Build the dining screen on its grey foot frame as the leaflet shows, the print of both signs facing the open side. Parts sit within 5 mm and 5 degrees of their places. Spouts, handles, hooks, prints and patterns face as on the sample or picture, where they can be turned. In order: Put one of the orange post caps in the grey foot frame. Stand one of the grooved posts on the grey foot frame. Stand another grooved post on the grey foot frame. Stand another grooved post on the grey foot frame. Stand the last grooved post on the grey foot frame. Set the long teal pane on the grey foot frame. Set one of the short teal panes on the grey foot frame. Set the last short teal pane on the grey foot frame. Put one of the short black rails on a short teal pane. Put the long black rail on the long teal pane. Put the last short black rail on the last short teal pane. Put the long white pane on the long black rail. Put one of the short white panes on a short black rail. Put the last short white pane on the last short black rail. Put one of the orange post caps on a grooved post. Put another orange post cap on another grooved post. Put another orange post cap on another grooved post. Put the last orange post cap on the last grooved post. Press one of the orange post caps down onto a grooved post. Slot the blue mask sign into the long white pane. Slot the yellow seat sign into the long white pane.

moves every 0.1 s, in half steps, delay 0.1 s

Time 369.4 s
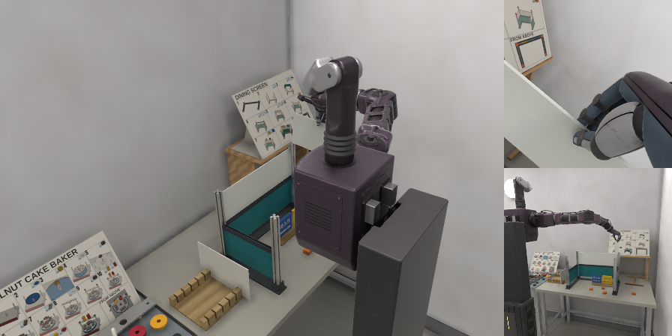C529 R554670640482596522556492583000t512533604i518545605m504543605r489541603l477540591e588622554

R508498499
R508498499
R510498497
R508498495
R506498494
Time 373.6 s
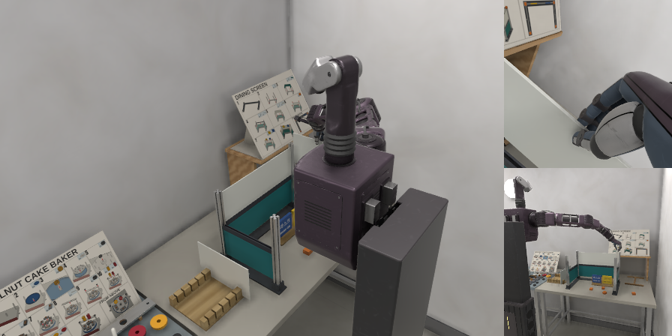C529 R553693643488598516554493584000t512533604i518544605m504543605r490541603l477539590e575629558

R498544494
R500534494
R498518494
hold
hold
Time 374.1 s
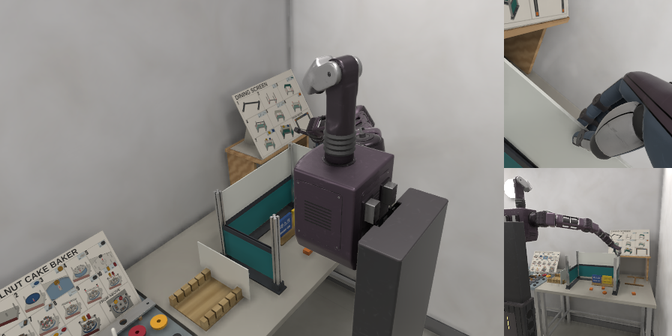C529 R553704642488598516554493584000t512533604i518544605m504543605r490541603l477539590e571635558

Rt500525487r501495497
hold
hold
hold
R502496496
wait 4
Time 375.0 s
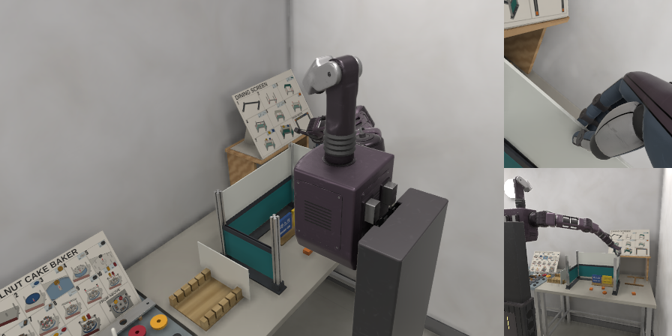C529 R553704642488598516554493584000t512533604i518545605m504543605r490540602l477539590e571635558

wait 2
R500500494
R500504494500500498500
R500506494
R500506494
R500508494502498500500
R500508494
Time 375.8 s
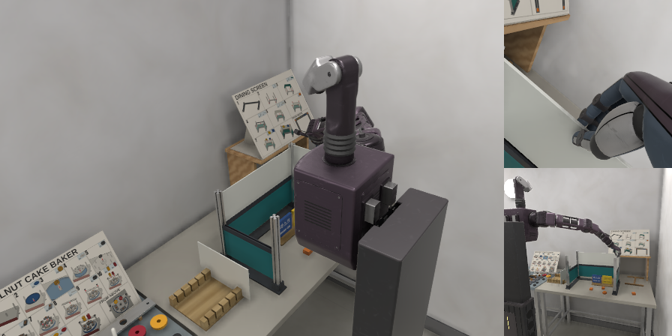C529 R553705642489598516554493584000t513533604i518545605m504543605r490540602l477539590e570636558

R500508494
R500506494
R500504494
R500502494500498498500
hold
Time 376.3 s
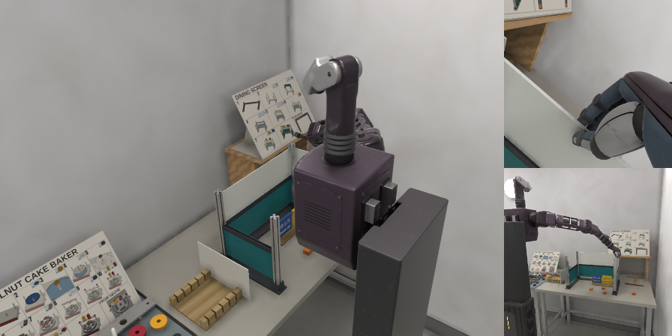C529 R553708642489598516554492584000t513533604i518545605m504543605r490540602l477539590e570637558

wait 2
R500500496t500516493i499489495m500497498r500497498
Rt500503499i500498499m500499500r500499500
Rt500498500i500502500m500502500r500502500l499502500
Rt499497500i500504500m500504500r500504500l499503500
Rt499494500i500506500m500508500r500510500l499507500
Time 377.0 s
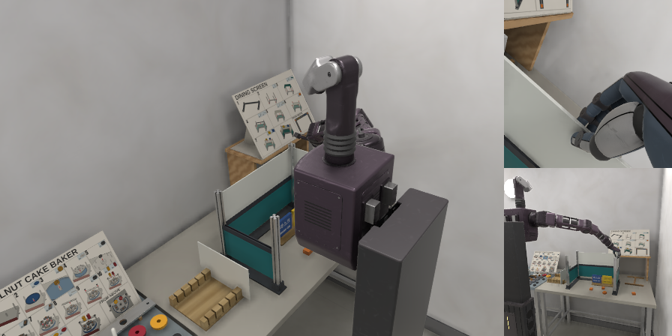C529 R553708641490598516553492585002t513531604i518547605m504544605r489542602l477540590e570637558

Rt499494500i500506500m500508500r500511500l500510501
Rt500496500m499505500r500507500
Rt500499500i499501500r500504500l500508501
Rl500505501
Rl500504500
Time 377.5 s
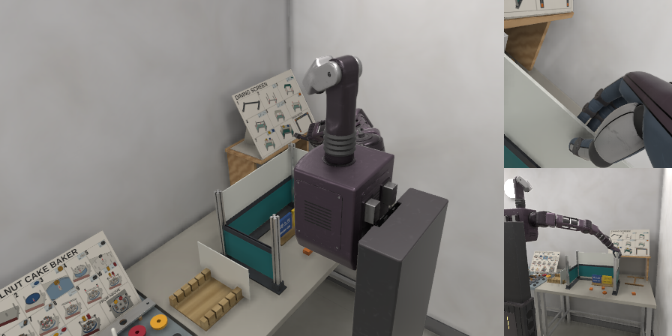C529 R553708641490598516553492585014t512526604i518553605m503552605r489553602l477552591e570637558

hold
Rl500501500
hold
Rt500499500i500501500m500501500r500501500l500501500
R500490496
R500476496
R502452496e520468502
R502428494e530456502
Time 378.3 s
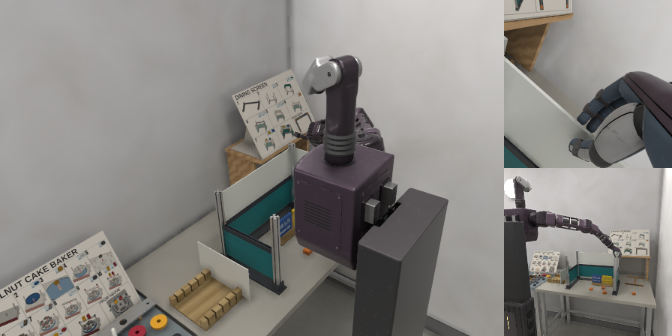C529 R553707641490598516553492585015t512525604i517553605m503553605r489554602l477556591e571636558

R502414494e536454497
R500412496e530458496
R500428496e522472496
R500452496
R500476496
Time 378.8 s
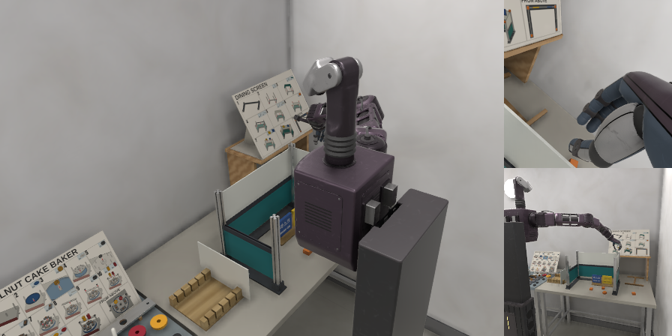C529 R553688641489598516553492585016t512525604i517553605m503553605r489554602l477556591e578626557

hold
R498496498
hold
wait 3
R500500496
hold
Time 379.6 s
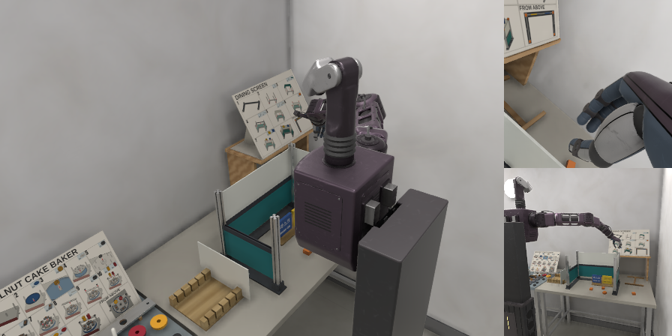C529 R553685641490598516553492585016t512525604i517553605m503553605r489554602l477556591e579625557

hold
hold
B500502502
B500509511
R498498496 B500520525
B500533540
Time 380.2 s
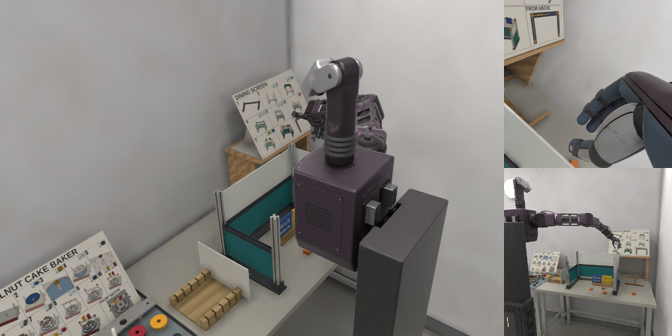C529 R549686640489598516551492586016t512525604i517553605m503553605r489554602l477556591e577625556

B499544552
B498552562
R497496492 B497558570
B497562575
B497562575
